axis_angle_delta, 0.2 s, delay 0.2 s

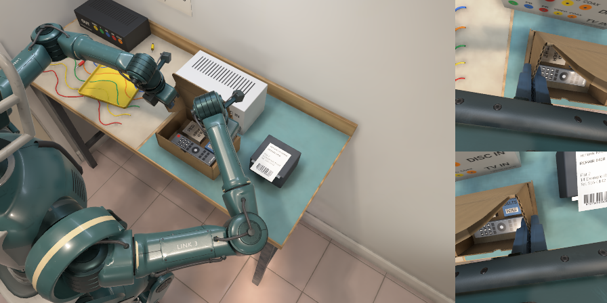R 518 -145 158, 30 4 -95, 17 -99 1, 3. L 491 62 158, 30 4 -95, 9 -100 -1, 3. Base. Camera 95 -535 1002, 39 35 -85, 68 -74 1

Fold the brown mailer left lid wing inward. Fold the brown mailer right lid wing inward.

right position: -2.1 0.1 -2.1; rotation: 0.22 -0.94 -0.27 15.9; gripper: 0.4
left position: -1.8 -0.6 -2.3; rotation: 0.06 -0.96 0.27 16.0; gripper: 0.4
base: 0.0 0.0 0.0
